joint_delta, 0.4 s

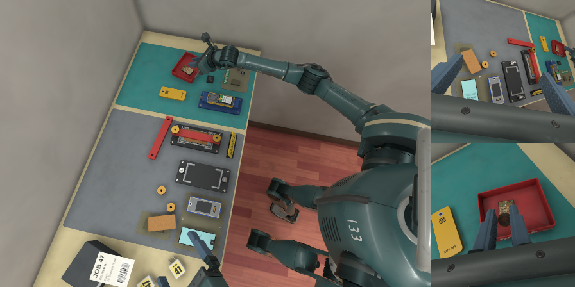R joints 63 37 -52 58 -139 47 26, 745 -365 81, 78 -8 -62, -9 -100 0, 19. L joints 42 62 2 131 81 -89 -133, 430 274 308, 73 -36 -58, -16 -92 35, 110. Torso joints 342. Base. Camera 393 187 841, 14 -33 -94, -90 -43 2

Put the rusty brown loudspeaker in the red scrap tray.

R523455498397484464492481 L499500500500500500499500 B500500500
